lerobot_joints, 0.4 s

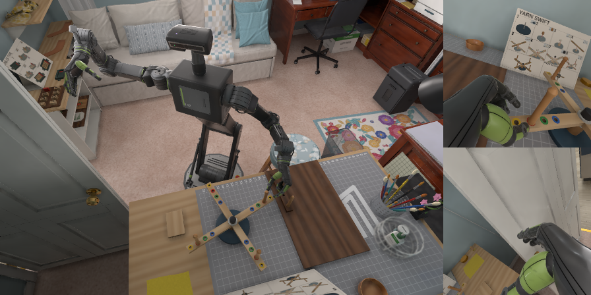R joints 81 86 -20 112 -77 85 -89, 370 -336 1387, 40 77 -49, 84 -52 -13, 96, tips 15 -12 123, 21 106 124, 4 106 125, -13 107 122, -28 104 102. L joints -33 22 55 126 59 -50 49, 334 493 989, 73 -40 -56, -51 -86 -6, 16, tips 15 -25 124, 15 -69 126, 6 -43 74, -10 -41 65, -21 -39 59. Torso joints 464. Base. Camera 854 493 1970, -54 -26 -80, -39 92 -3
{"right_j1.pos": 81.5, "right_j2.pos": 85.9, "right_j3.pos": -19.9, "right_j4.pos": 112.0, "right_j5.pos": -77.0, "right_j6.pos": 85.3, "right_j7.pos": -89.2, "right_grip.pos": 100, "right_thumb_x.pos": 14.9, "right_thumb_y.pos": -12.0, "right_thumb_z.pos": 123.1, "right_index_x.pos": 21.1, "right_index_y.pos": 105.6, "right_index_z.pos": 124.2, "right_middle_x.pos": 3.9, "right_middle_y.pos": 106.3, "right_middle_z.pos": 125.3, "right_ring_x.pos": -12.5, "right_ring_y.pos": 106.7, "right_ring_z.pos": 121.6, "right_little_x.pos": -28.1, "right_little_y.pos": 104.4, "right_little_z.pos": 102.2, "left_j1.pos": -33.5, "left_j2.pos": 22.2, "left_j3.pos": 54.9, "left_j4.pos": 125.5, "left_j5.pos": 59.4, "left_j6.pos": -49.6, "left_j7.pos": 49.4, "left_grip.pos": 16, "left_thumb_x.pos": 15.0, "left_thumb_y.pos": -25.3, "left_thumb_z.pos": 124.1, "left_index_x.pos": 15.2, "left_index_y.pos": -68.7, "left_index_z.pos": 125.5, "left_middle_x.pos": 6.4, "left_middle_y.pos": -43.2, "left_middle_z.pos": 73.7, "left_ring_x.pos": -9.6, "left_ring_y.pos": -40.5, "left_ring_z.pos": 65.3, "left_little_x.pos": -21.1, "left_little_y.pos": -38.7, "left_little_z.pos": 59.1, "t1.pos": 464.1, "forward.pos": 0.0, "left.pos": 0.0, "turn_left.pos": 0.0}

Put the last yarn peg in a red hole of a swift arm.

{"right_j1.pos": 81.5, "right_j2.pos": 85.7, "right_j3.pos": -19.9, "right_j4.pos": 112.1, "right_j5.pos": -77.2, "right_j6.pos": 85.4, "right_j7.pos": -89.1, "right_grip.pos": 100, "right_thumb_x.pos": 14.9, "right_thumb_y.pos": -12.0, "right_thumb_z.pos": 123.1, "right_index_x.pos": 21.1, "right_index_y.pos": 105.6, "right_index_z.pos": 124.3, "right_middle_x.pos": 3.9, "right_middle_y.pos": 106.3, "right_middle_z.pos": 125.3, "right_ring_x.pos": -12.6, "right_ring_y.pos": 106.7, "right_ring_z.pos": 121.6, "right_little_x.pos": -28.2, "right_little_y.pos": 104.3, "right_little_z.pos": 102.2, "left_j1.pos": -38.7, "left_j2.pos": 15.2, "left_j3.pos": 62.6, "left_j4.pos": 123.4, "left_j5.pos": 60.1, "left_j6.pos": -47.5, "left_j7.pos": 48.3, "left_grip.pos": 16, "left_thumb_x.pos": 15.3, "left_thumb_y.pos": -24.5, "left_thumb_z.pos": 124.2, "left_index_x.pos": 15.0, "left_index_y.pos": -68.2, "left_index_z.pos": 125.5, "left_middle_x.pos": 6.3, "left_middle_y.pos": -43.7, "left_middle_z.pos": 73.5, "left_ring_x.pos": -9.7, "left_ring_y.pos": -40.2, "left_ring_z.pos": 65.2, "left_little_x.pos": -21.4, "left_little_y.pos": -39.1, "left_little_z.pos": 59.6, "t1.pos": 464.1, "forward.pos": 0.0, "left.pos": 0.1, "turn_left.pos": 0.0}
